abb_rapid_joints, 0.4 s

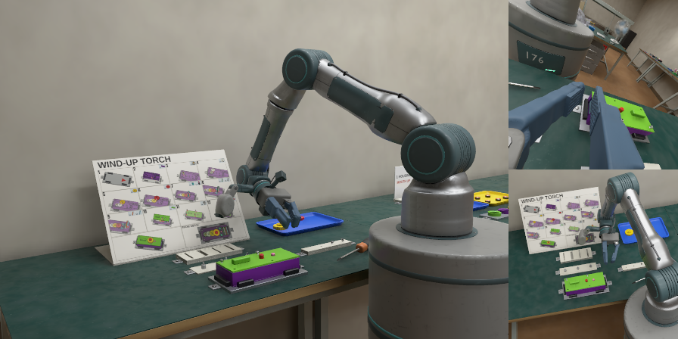R joints -6 56 95 22 98 1, 381 125 911, -90 28 -33, 24 96 16, 16. Torso joints 181. Base. Camera -553 1026 1245, 76 -64 -15, -65 -76 -2
MoveAbsJ [-5.6,55.8,95.2,21.5,97.6,1.0], vmax, fine, tool0;
g_MoveTo 15.9;
Set_torso [181.5];
Set_base [0.0,0.0,0.0];

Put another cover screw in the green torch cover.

MoveAbsJ [1.8,58.2,92.3,6.8,100.0,-4.9], vmax, fine, tool0;
Set_base [0.1,-0.1,0.0];
